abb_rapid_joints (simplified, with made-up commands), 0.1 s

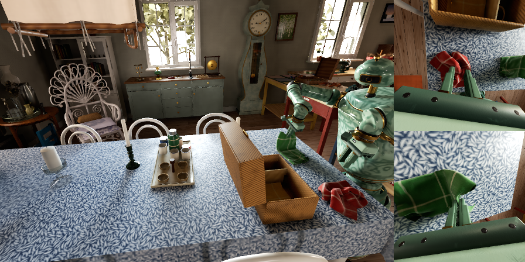R joints 121 15 -101 109 134 -118 109, 467 -73 117, 12 -29 -95, 36 -88 32, 3. L joints 152 91 -107 131 152 -125 95, 386 365 219, 16 -12 -98, 12 -98 14, 22. Torso joints 180. Base. Camera 857 1073 683, 16 -88 -44, -99 -17 -3
T_ROB_R: MoveAbsJ [120.7,15.2,-101.5,109.2,134.1,-117.8,109.1], v10, fine, tool0;
T_ROB_R: g_MoveTo 2.9;
T_ROB_L: MoveAbsJ [152.4,90.9,-107.1,131.1,151.5,-124.7,95.0], v10, fine, tool0;
T_ROB_L: g_MoveTo 21.7;
Set_torso [180.1];
Set_base [0.0,0.0,0.0];

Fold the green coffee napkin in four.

T_ROB_R: MoveAbsJ [122.7,9.4,-103.0,107.2,136.5,-118.8,112.7], v300, fine, tool0;
T_ROB_R: g_MoveTo 0.0;
T_ROB_L: MoveAbsJ [152.3,90.9,-107.1,131.1,151.4,-124.6,94.9], v10, fine, tool0;
